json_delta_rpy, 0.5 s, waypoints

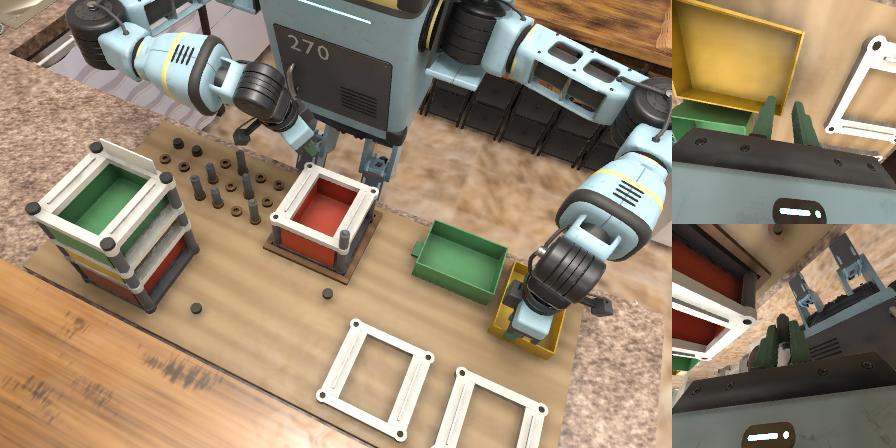R 257 32 125, -41 23 -88, -50 -87 1, 16. L 419 517 74, -1 0 -100, 100 -2 -1, 24. Base. Camera 851 343 845, -52 -21 -83, -44 90 5

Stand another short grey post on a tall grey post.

{"right": {"position": {"x": 18.6, "y": 113.6, "z": 41.7}, "rotation": {"roll": 0.8, "pitch": 0.1, "yaw": -33.4}, "grip": 0.00}, "left": {"position": {"x": 0.1, "y": 0.3, "z": 0.5}, "rotation": {"roll": 0.0, "pitch": -0.1, "yaw": 0.0}}, "base": {"forward": 0.2, "left": 0.0, "turn_left": 0.0}}
